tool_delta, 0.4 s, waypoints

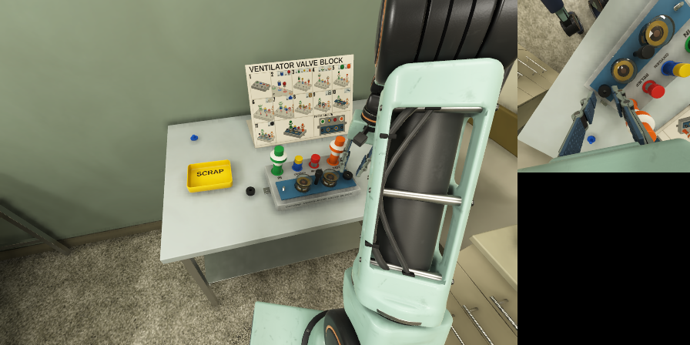R 290 515 473, 0 100 -1, -93 1 38, 37. Base. Camera 610, 0 75 66, 100 0 0

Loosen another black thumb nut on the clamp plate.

R499502521500499495500 B500500500
